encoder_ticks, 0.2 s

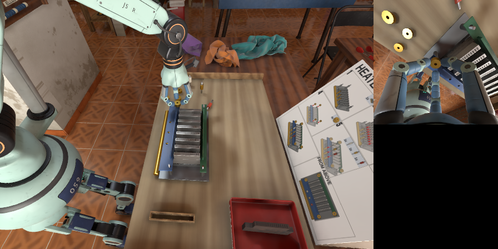R joints -31 20 99 -7 52 112, 410 246 101, 1 -1 -100, 22 -98 1, 25, tips 0 -21 146, 18 10 146, -18 10 146. Torso joints 217. Base. Camera 488 -250 566, -6 63 -77, 100 5 -3
1698,2278,3177,1968,2641,3321,25,0,-21,146,18,10,146,-18,10,146,217,0,0,2048

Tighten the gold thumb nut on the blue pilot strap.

1699,2277,3178,1969,2638,3002,26,0,-21,147,18,10,146,-19,10,146,217,0,0,2048
